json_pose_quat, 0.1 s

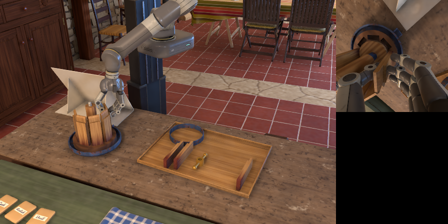R 162 -465 156, -3 -14 -99, 41 90 -14, 12, tips 0 -40 176, 30 4 174, 0 -5 166, -30 4 174. Base. Camera 1410 -1296 957, -62 61 -49, 71 71 -2
{"arm": {"position": [0.162, -0.465, 0.156], "rotation": [0.002, -0.208, -0.976, 0.071], "gripper": 0.012, "thumb": [0.000, -0.040, 0.176], "index": [0.030, 0.004, 0.174], "middle": [0.000, -0.005, 0.166], "ring": [-0.030, 0.004, 0.174]}, "base": [0.000, 0.000, 0.000]}

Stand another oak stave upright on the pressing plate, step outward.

{"arm": {"position": [0.164, -0.465, 0.153], "rotation": [0.003, -0.208, -0.976, 0.070], "gripper": 0.000, "thumb": [0.000, -0.027, 0.172], "index": [0.030, 0.005, 0.175], "middle": [0.000, -0.013, 0.162], "ring": [-0.030, 0.003, 0.174]}}
